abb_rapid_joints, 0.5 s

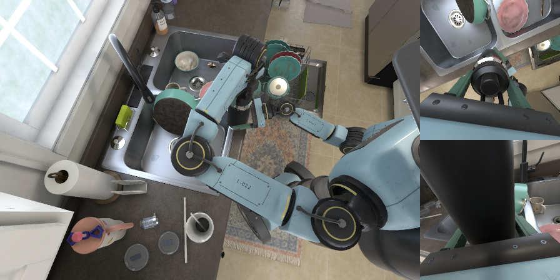R joints 10 -10 -30 87 -128 40 -56, 446 163 1004, 44 87 -22, 89 -45 -1, 84. L joints 89 37 -79 102 -88 100 74, 441 150 1179, -1 -2 -100, 14 -99 1, 73. Torso joints 436. Camera 161 431 1833, 29 -15 -95, -52 -85 -3
T_ROB_R: MoveAbsJ [9.6,-9.8,-29.5,87.0,-128.0,40.3,-55.8], vmax, fine, tool0;
T_ROB_R: g_MoveTo 83.7;
T_ROB_L: MoveAbsJ [88.6,36.6,-78.7,102.2,-87.7,99.9,74.0], vmax, fine, tool0;
T_ROB_L: g_MoveTo 72.8;
Set_torso [435.9];

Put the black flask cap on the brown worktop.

T_ROB_R: MoveAbsJ [3.9,-13.0,-29.9,90.8,-142.6,33.2,-47.7], vmax, fine, tool0;
T_ROB_R: g_MoveTo 73.3;
T_ROB_L: MoveAbsJ [90.4,36.9,-80.1,103.1,-88.1,99.1,135.1], vmax, fine, tool0;
T_ROB_L: g_MoveTo 63.3;
Set_torso [432.6];
